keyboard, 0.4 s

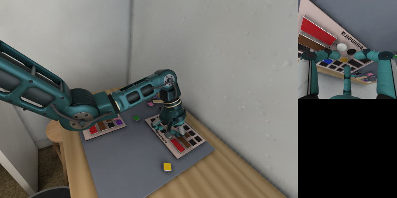R 135 438 416, 4 96 26, -70 -16 70, 39, tips 0 -28 137, 24 14 137, -24 14 137. Base. Camera 476, 7 58 81, 99 -12 0

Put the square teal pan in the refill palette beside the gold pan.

> a22 r8 w38 i11 e12 j2
